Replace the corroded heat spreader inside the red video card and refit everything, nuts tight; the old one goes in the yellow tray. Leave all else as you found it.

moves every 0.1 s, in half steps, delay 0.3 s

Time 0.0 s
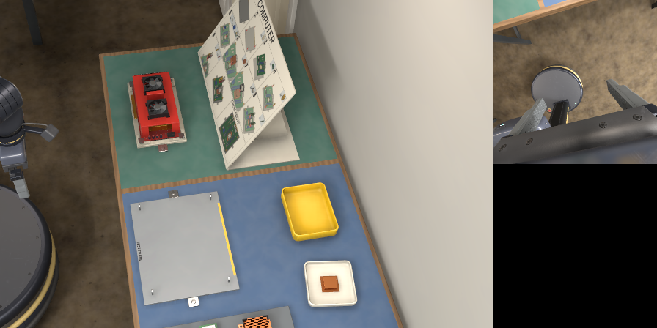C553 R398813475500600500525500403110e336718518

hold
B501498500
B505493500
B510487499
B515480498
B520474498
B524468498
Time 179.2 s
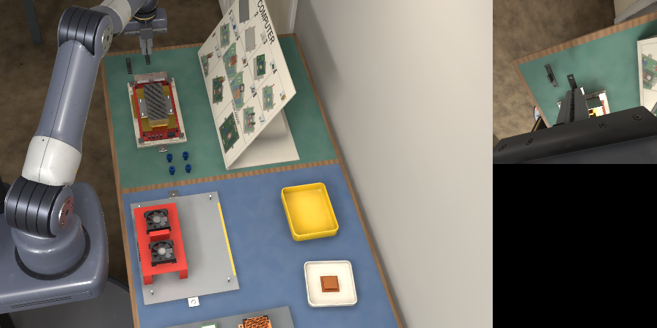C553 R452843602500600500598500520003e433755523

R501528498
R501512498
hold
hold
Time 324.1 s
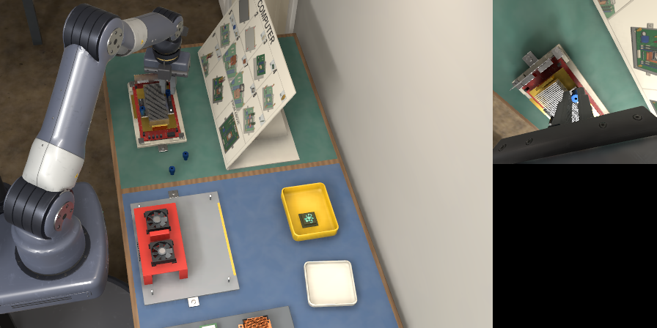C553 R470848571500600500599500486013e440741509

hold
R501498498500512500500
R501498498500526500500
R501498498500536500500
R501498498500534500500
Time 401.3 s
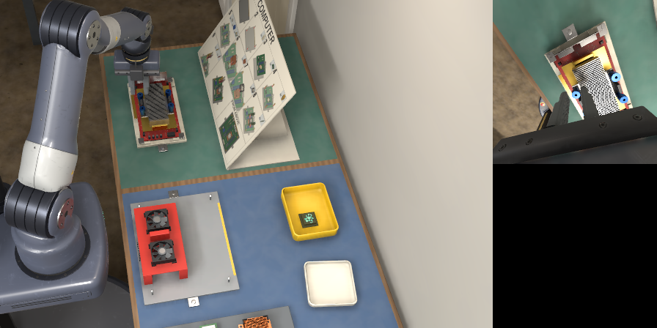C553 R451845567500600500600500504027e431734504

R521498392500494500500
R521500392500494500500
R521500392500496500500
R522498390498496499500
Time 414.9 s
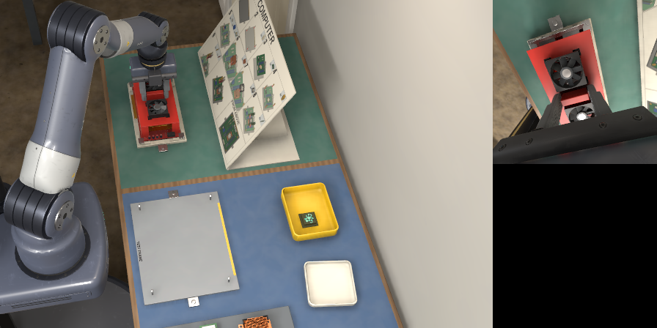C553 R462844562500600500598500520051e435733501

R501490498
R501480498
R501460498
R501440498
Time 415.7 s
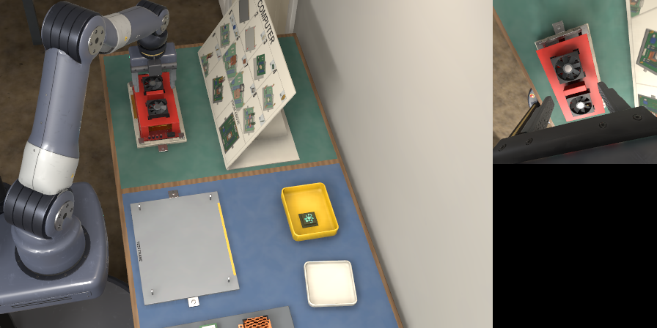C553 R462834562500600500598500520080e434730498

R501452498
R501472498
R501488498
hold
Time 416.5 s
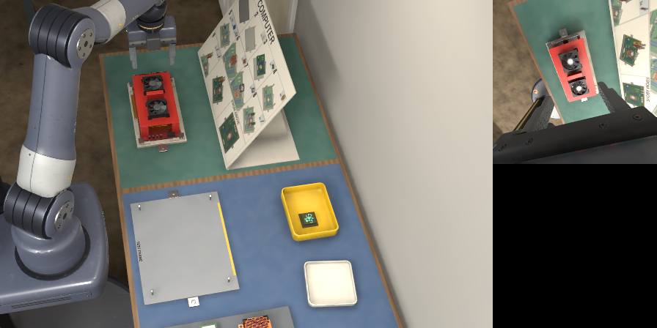C553 R462814562500600500598500520080e431725490

hold
hold
hold
hold
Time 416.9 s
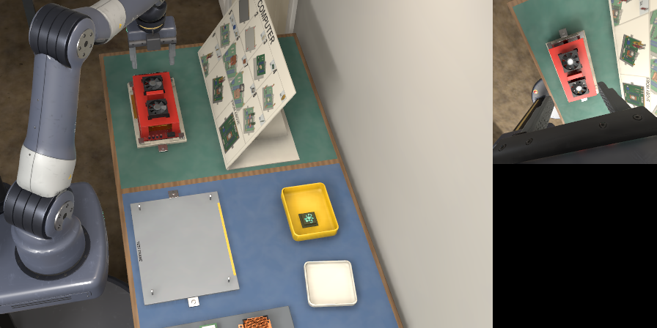C553 R462815562500600500598500520080e431725490

hold
hold
hold
hold
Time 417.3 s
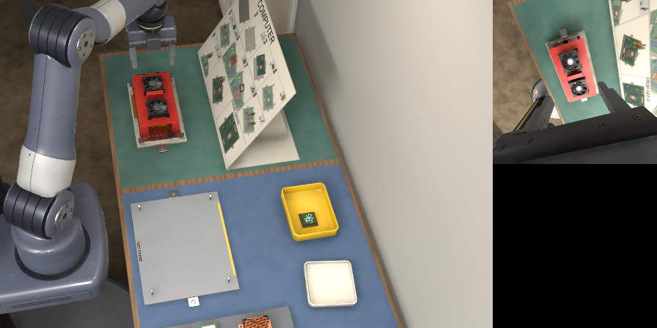C553 R462815562500600500598500520080e431725490

done
